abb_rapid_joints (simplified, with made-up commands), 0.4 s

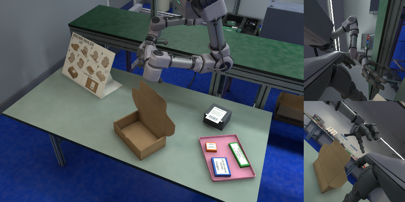R joints -47 -4 133 62 -60 -86, 203 -79 287, 32 37 -87, 42 77 48, 96, tips 15 -12 123, 26 105 124, 5 106 125, -11 40 66, -27 38 60. L joints -27 -4 133 85 -101 -122, 221 -2 395, 34 -81 -47, 66 56 -50, 87, tips 15 4 125, 25 -97 126, 5 -98 125, -11 -40 66, -27 -37 60. Torso joints 749. Base. Camera 466 1156 1112, -18 -74 -65, -97 23 1
T_ROB_R: MoveAbsJ [-47.3,-3.9,133.2,62.0,-59.8,-85.8], v10, fine, tool0;
T_ROB_R: g_MoveTo 96.0;
T_ROB_R: Set_thumb [14.6,-12.0,123.1];
T_ROB_R: Set_index [25.9,105.3,124.5];
T_ROB_R: Set_middle [5.0,106.3,125.1];
T_ROB_R: Set_ring [-11.3,40.3,66.3];
T_ROB_R: Set_little [-27.0,37.6,59.9];
T_ROB_L: MoveAbsJ [-27.2,-4.1,132.7,84.9,-100.6,-121.8], v10, fine, tool0;
T_ROB_L: g_MoveTo 87.1;
T_ROB_L: Set_thumb [14.9,4.5,124.8];
T_ROB_L: Set_index [25.1,-97.3,125.6];
T_ROB_L: Set_middle [5.0,-98.1,125.4];
T_ROB_L: Set_ring [-11.3,-40.2,66.1];
T_ROB_L: Set_little [-27.0,-37.3,59.7];
Set_torso [748.7];
Set_base [0.0,0.0,0.0];

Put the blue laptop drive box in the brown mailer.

T_ROB_R: MoveAbsJ [-47.2,-4.1,133.3,61.8,-59.9,-85.8], v300, fine, tool0;
T_ROB_R: Set_thumb [14.8,-11.3,123.4];
T_ROB_R: Set_index [25.6,105.6,124.5];
T_ROB_R: Set_middle [5.0,106.5,125.1];
T_ROB_R: Set_ring [-11.1,40.1,66.5];
T_ROB_R: Set_little [-26.8,37.0,59.7];
T_ROB_L: MoveAbsJ [-27.1,-3.9,132.7,85.0,-100.4,-121.8], v300, fine, tool0;
T_ROB_L: g_MoveTo 87.3;
T_ROB_L: Set_thumb [15.0,4.3,124.6];
T_ROB_L: Set_index [25.1,-98.2,125.6];
T_ROB_L: Set_middle [5.0,-97.6,125.4];
T_ROB_L: Set_ring [-11.3,-40.2,66.0];
T_ROB_L: Set_little [-26.7,-37.4,59.6];
Set_base [-67.0,12.1,-14.3];
